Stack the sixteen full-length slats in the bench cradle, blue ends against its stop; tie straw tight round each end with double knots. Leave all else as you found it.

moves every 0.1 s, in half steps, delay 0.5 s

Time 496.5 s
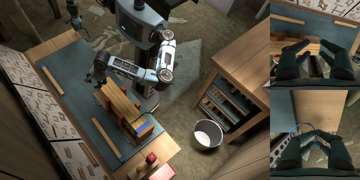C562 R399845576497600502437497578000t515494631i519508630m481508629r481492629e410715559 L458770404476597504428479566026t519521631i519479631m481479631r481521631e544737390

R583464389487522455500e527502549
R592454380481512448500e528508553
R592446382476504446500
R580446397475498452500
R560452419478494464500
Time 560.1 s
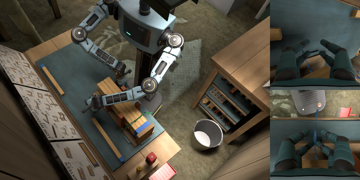C562 R491846445504600504563500422027t519479631i519521631m481509629r481491629e430757477 L444843404471590532441457568026t518521631i519479631m481479631r481521631e533772402

L508498497
hold
hold
hold
hold
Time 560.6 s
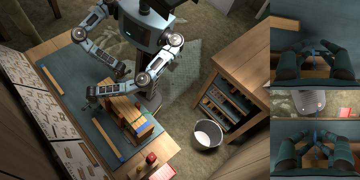C562 R491846445504600504563500422027t519479631i519521631m481509629r481491629e430757476 L449844401497600505427495568026t518521631i519479631m481479631r481521631e524766405

hold
hold
hold
hold
hold
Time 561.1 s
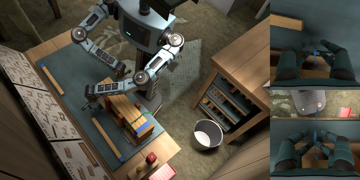C562 R491846445504600504563500422027t519479631i519521631m481509629r481491629e430757476 L450844401501600501426500567026t518521631i519479631m481479631r481521631e522765407

hold
hold
hold
hold
L500506500502498498500
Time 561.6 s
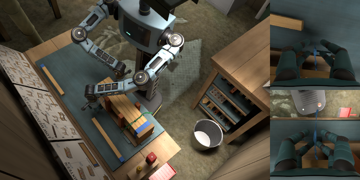C562 R491846445504600504563500422027t519479631i519521631m481509629r481491629e430757477 L450844401501600501426500567026t518521631i519479631m481479631r481521631e522765407

L498514498504498498500
L498522496504496496500
L498528496504496496500
L500528496
L500524498
L502520502
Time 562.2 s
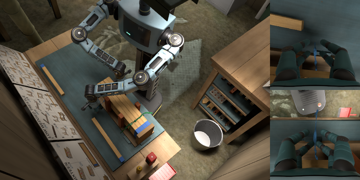C562 R491846445504600504563500422027t519479631i519521631m481509629r481491629e430757476 L450845401501600502426500567026t518521631i519479631m481479631r481521631e521766408

L502514502
L502508502
hold
hold
hold
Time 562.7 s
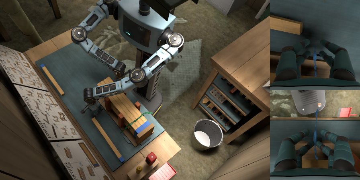C562 R491846445504600504563500422027t519479631i519521631m481509629r481491629e430757476 L449850400504600504424500565026t518521631i519479631m481479631r481521631e517768413

hold
hold
hold
Lm500508500r500492500
Lm500514495r500486495
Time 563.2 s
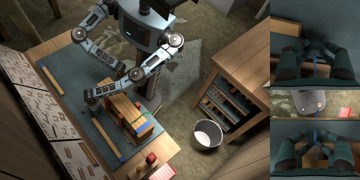C562 R491846445504600504563500422027t519479631i519521631m481509629r481491629e430757476 L449852400504600504424500565026t518521631i519479631m481479631r481521631e516769415

Lm500514495r500486495
Lm500514494r500486494
Lm500513493r500487493
Lm500513493r500487493
Lm500513493r500487493
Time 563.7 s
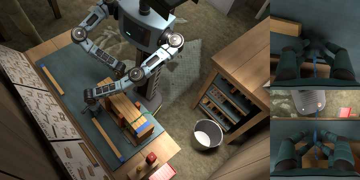C562 R491846445504600504563500422027t519479631i519521631m481509629r481491629e430757477 L449852400504600504424500565026t518521631i519479631m481480631r481520631e516769415

hold
hold
Lr500487493
Rm500504500r500496500
Rm500504501r500496501
